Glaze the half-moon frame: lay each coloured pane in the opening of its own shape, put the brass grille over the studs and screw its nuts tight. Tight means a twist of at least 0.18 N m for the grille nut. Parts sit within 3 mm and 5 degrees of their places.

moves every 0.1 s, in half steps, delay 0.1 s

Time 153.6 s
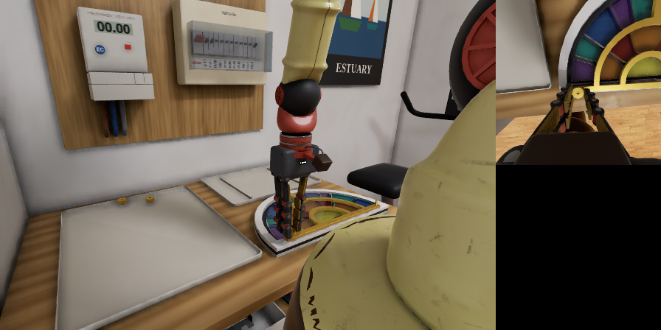C517 R525571381500600500598499522023e538406340

R499498498500610500500
R499498498501612502500
R502498499501612502500
R502498499501612502500
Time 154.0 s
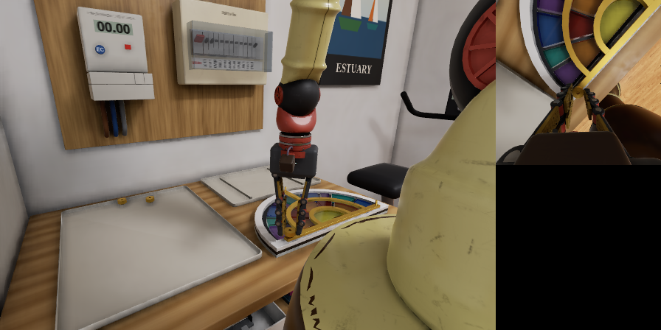C517 R525571380500600500584499446023e538406341

R502498499501612502500
R502498499503612501500
R502498499503612501500
R502498499502612499500
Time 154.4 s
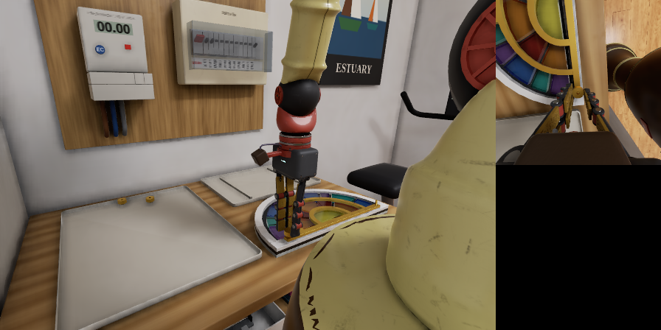C517 R525571380500600500519500402023e538406341

R502498499500612500500
R502498499502610499500
R504498498502610499500
R504498498502612499500
